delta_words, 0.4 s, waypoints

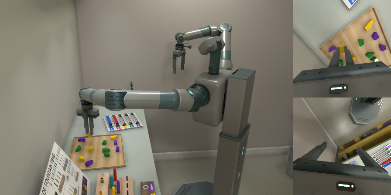R 258 582 2021, 0 100 0, -56 0 -83, 128. L -352 814 1415, 0 100 0, 95 0 -31, 19. Base. Camera 886, 0 38 93, 100 0 0

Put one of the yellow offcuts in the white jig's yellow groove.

R right 0 tipaway 0 L right 48 up 4 away 62 cw 37 close 19 B500500500
